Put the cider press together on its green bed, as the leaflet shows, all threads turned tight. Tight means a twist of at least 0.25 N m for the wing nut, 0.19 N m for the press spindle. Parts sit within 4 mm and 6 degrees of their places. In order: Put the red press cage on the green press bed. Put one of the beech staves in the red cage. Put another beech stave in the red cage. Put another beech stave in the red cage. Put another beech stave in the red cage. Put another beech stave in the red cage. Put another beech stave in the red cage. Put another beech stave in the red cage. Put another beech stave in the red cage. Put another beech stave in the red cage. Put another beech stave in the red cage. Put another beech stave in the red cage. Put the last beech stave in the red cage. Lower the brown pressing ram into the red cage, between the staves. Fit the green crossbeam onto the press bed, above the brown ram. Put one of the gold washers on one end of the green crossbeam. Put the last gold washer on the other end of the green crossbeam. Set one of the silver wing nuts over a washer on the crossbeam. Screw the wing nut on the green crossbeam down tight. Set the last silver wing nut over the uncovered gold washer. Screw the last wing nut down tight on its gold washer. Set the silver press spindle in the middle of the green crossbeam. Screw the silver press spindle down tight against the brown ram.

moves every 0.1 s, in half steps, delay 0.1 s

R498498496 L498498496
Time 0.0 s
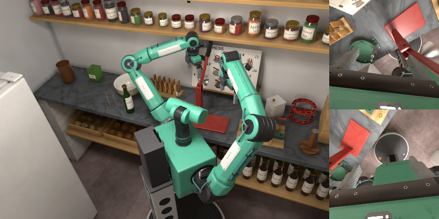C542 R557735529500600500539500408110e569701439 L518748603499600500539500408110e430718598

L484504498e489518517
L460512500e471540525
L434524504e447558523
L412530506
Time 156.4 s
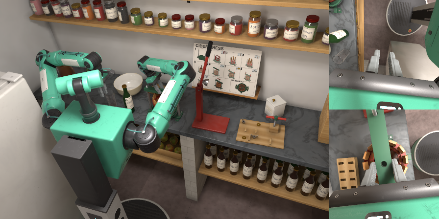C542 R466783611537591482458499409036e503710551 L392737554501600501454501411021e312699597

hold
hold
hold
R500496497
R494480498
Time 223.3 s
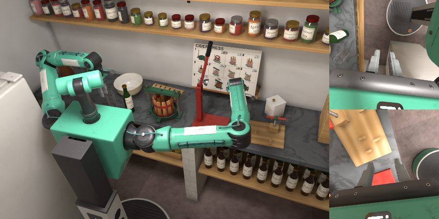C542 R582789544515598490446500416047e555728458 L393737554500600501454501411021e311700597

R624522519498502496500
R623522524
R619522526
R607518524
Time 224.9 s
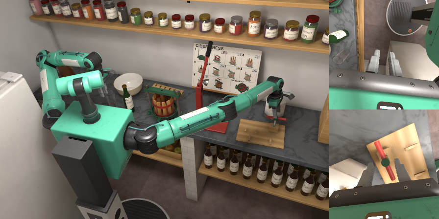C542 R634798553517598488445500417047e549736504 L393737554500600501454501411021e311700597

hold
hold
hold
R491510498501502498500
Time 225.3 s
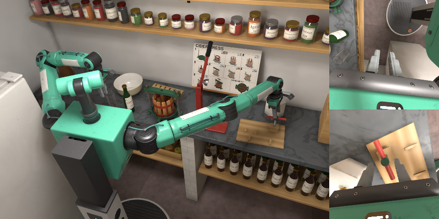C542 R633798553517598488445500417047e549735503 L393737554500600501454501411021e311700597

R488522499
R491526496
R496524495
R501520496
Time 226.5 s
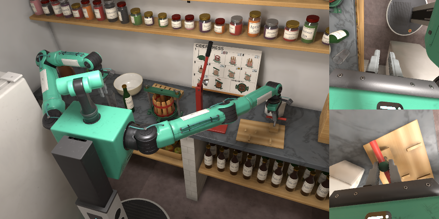C542 R633807553518598489444500417021e549739504 L393737554500600501454501411021e311700597

hold
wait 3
R495474496
R494450498
R491430496
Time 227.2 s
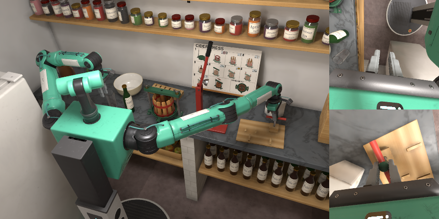C542 R633806553518598489444500417021e550738503 L393737554500600501454501411021e311700597

R482422494500502500500
R460414487
R437412480500504500500e519436416
R414416474502504501500
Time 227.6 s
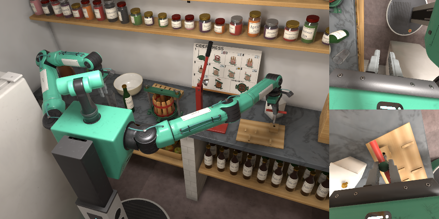C542 R630791552517598488444500417021e552729494 L393737554500600501454501411021e311700597

R396420471
R385428472502500504500
R383434476
R381438482500498503500
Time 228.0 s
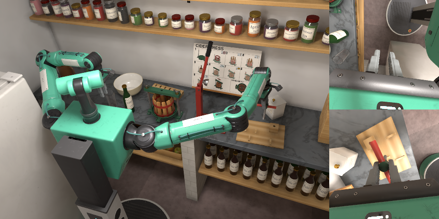C542 R610775547517598489443501418021e555721471 L393737554500600501454501411021e311700597

R377442486500498503500
R376446491
R374448494500500503500e497492480
R372452503500498503500e496482495
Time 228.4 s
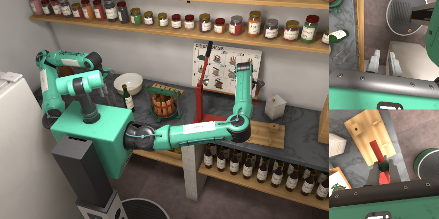C542 R585763544516598490444501417021e555722460 L393737554500600501454501411021e311700597

R371456507500498503500
R371460514500500503500
R370462521
R371466530500500503500
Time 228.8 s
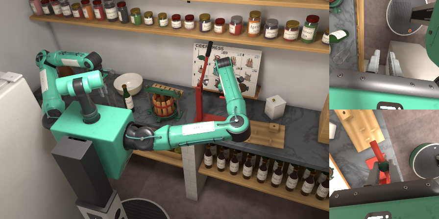C542 R559755546516598491444502417021e554719459 L393737554500600501454501411021e311700597

R372468535e489450560
R372472543e485442569
R374476549e478442584
R376480556499502502500e473444595
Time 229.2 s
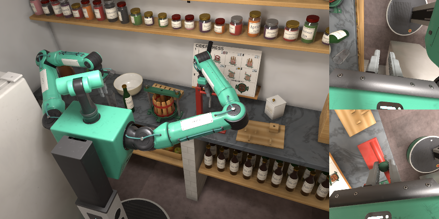C542 R534748553515598492444502417021e552710470 L393737554500600501454501411021e312700597

R381484563e464446603
R384488570500502500500e456450610
R387492575500502500500e448454614
R390494582500504500500e438458617
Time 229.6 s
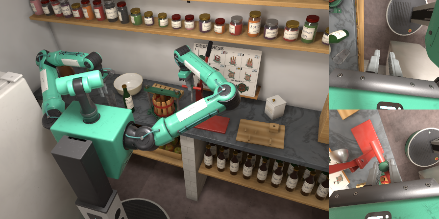C542 R510745566516598491443501418021e546699490 L393737554500600501454501411021e312700597

R394498585500504500500e431468616
R398500590500504500500e424478616
R401504593500504500500e418486614
R406506597498504499500e412494611
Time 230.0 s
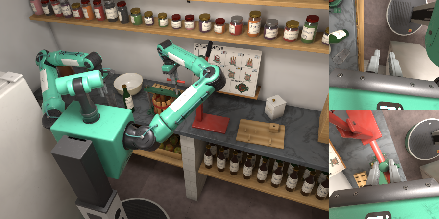C542 R489745584516598489441501419021e533691513 L393737554500600501454501411021e312700597

R413510597498504499500e408502606
R426514587500504500500e415510591
R441518571500504500500e430516572
R463528545e454522550
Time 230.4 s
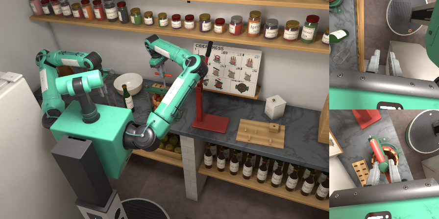C542 R474746602517598487439500421021e515690534 L392737554500600501454501411021e312699597

R480534523e477522530
R494528508
hold
hold
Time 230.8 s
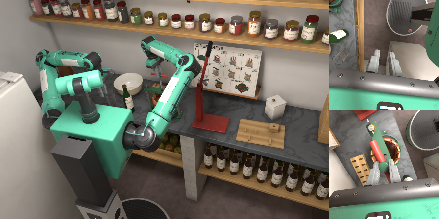C542 R467753611517598487437500422021e509694540 L392737554501600501454501411021e312699597

hold
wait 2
R501498496
R505500494
hold
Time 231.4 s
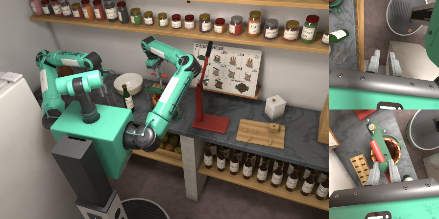C542 R467753611517598487437500422021e510694540 L392737554501600501454501411021e312699597

hold
hold
hold
R497500498
R496506499
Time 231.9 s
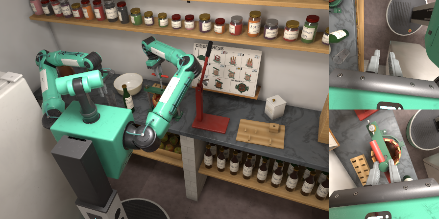C542 R468753610517598487437500422021e510694540 L392737554501600501454501411021e312699597

R496508499503502500500
R496508499
R496508499
R497510498
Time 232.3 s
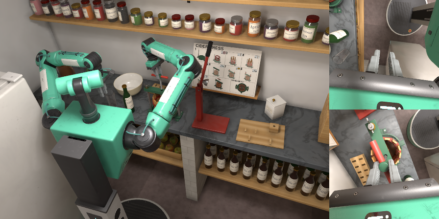C542 R467755611517598488437501423021e510694540 L392737554501600501454501411021e312699597

R500508497
R500508497
R500506497
hold
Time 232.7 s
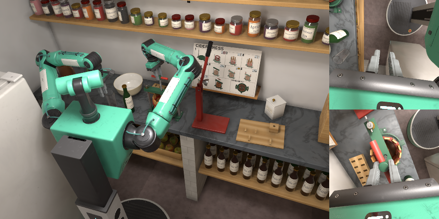C542 R466757611517598488437501423021e510696541 L392737554501600501454501411021e312699597

hold
hold
hold
R500498497502500501518
hold
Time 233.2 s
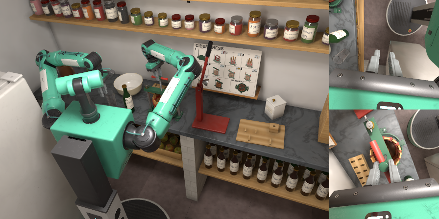C542 R466758611517598488437501423021e510696541 L392737554501600501454501411021e312699597

R500498497500500500500
hold
R500498497500500500540
R498498496500500500540
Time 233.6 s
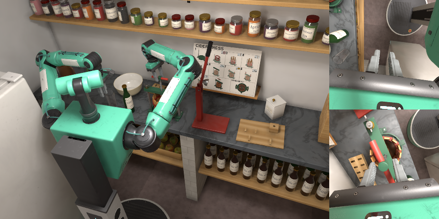C542 R466758611516598488437501423049e510696541 L392737554501600501454501411021e312699597

R496498492500500500535
R493498487
R489498484
R488498483
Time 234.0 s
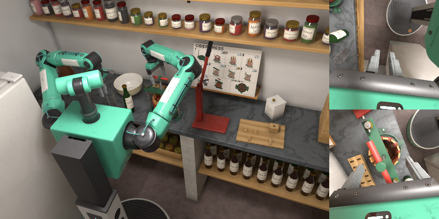C542 R465758610516598488437501423095e510696541 L392737554501600501454501411021e312700597

R493498480
R509498459500498503500
R520498437504496505500
R504498425505494506500e547492455
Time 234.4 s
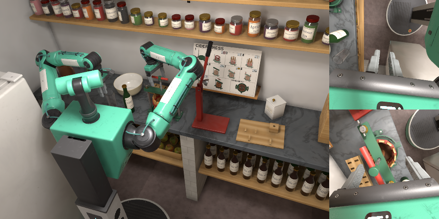C542 R465758604516598489438501422095e513695538 L392737555501600501454501411021e312700597

R472498428502494507500e525490471
R440498454501494506500e493492502
R423500489502494507500e471498525
R431500530502494507500
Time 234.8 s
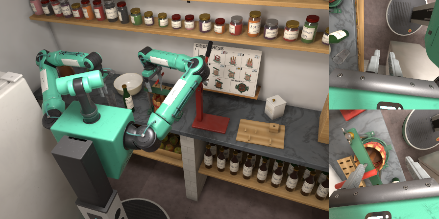C542 R458758592512599493441501419095e519693532 L393736554500600501454501411021e312699597

R455502562502494507500
R497500573504494505500
R533500566505494506500
R566500538505494506500
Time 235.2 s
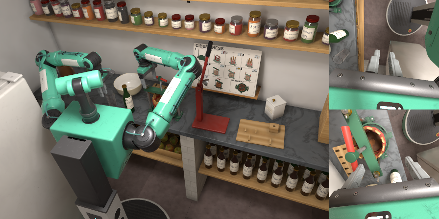C542 R452759605508600495445500417095e511695539 L392737555501600501454501411021e312700597

R581500506505494506500
R574500466505496506500
R553500435504494505500e565502439
R515498421504494505500e550496445
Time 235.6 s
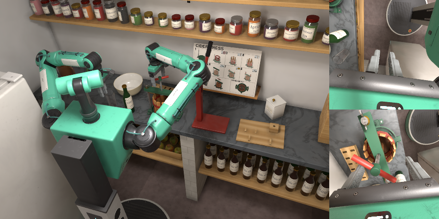C542 R467759604503600498448500415095e521699534 L392737554501600501454501411021e312700597

R476498423504496505500e528496466
R442498448500498503500e497494500
R422500480e470490530
R425500523e447494553
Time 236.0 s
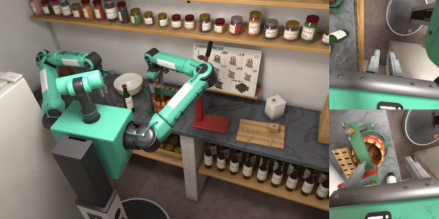C542 R461759591500600500451500413095e527697526 L393737554500600501454501411021e312699597

R443500555e443502557
R480500573e459514547
R520502573e477518530
R556502548
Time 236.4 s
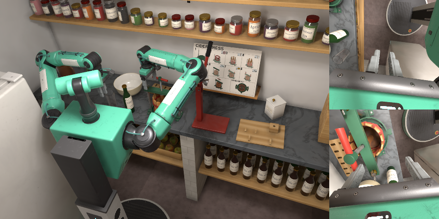C542 R452759603501600499450500413094e517697536 L392737554501600501454501411021e312699597

R575500517
R575498477
R560500445
R523500424
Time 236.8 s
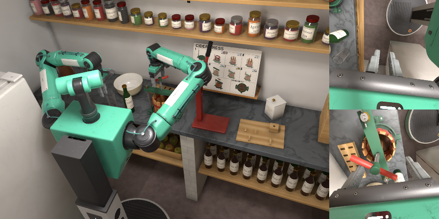C542 R466760605500600500451500413095e522700533 L392737555501600501454501411021e312700597

R491498423e528490464
R482498448
hold
hold
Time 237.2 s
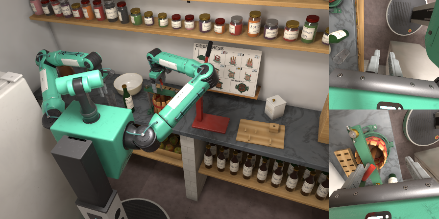C542 R466760593500600501451501413095e529698525 L393737554501600501454501411021e312699597

hold
R465498490
R433498489
R419498514
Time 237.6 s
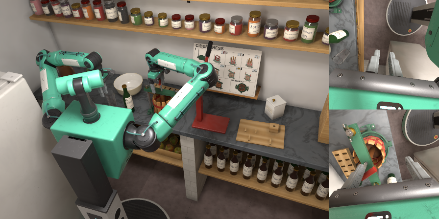C542 R462760592500600500450500413095e528698526 L393737554500600501454501411021e312699597

R435500546
R469500570e452506549
R508502574502498501500e469512534
R547502557e498516509
